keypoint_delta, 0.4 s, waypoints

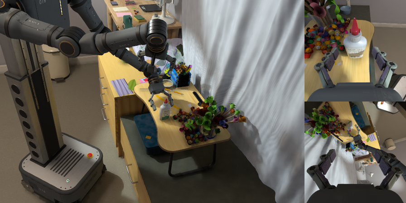R 55 587 957, 7 86 50, -97 -5 23, 106. L 124 981 1168, 36 50 -79, -91 -1 -42, 95. Camera 1049, 4 63 78, 100 -6 0

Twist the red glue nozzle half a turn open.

R499499501501500500501501500 L467454574496498499505498502
